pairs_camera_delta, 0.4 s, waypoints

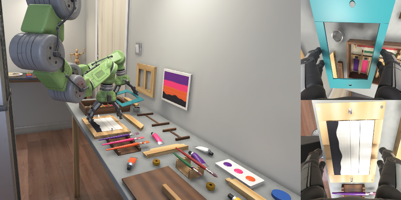R -230 89 1084, -12 94 32, 87 -6 49, 126, tips 19 -79 144, 18 78 144, -18 79 144, -18 -78 144. L -162 -20 1366, 11 91 40, -87 29 -41, 126, tips 18 78 144, 18 -78 144, -18 -78 144, -18 78 144. Base. Camera 419, 7 -97 -25

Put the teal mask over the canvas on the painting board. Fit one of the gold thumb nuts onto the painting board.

R: position x=+55 y=-35 z=-45 rotation rx=+4.3 ry=-5.2 rz=-7.7 grip=-14 thumb thumb_x=+0 thumb_y=+13 thumb_z=+2 index index_x=+0 index_y=-18 index_z=+2 middle middle_x=+0 middle_y=-16 middle_z=+3 ring ring_x=+0 ring_y=+15 ring_z=+3 | L: position x=+4 y=+16 z=-59 rotation rx=-1.7 ry=-0.3 rz=+0.8 grip=-1 thumb thumb_x=+0 thumb_y=-8 thumb_z=+3 index index_x=+0 index_y=+15 index_z=+5 middle middle_x=+0 middle_y=+13 middle_z=+4 ring ring_x=+0 ring_y=-16 ring_z=+5
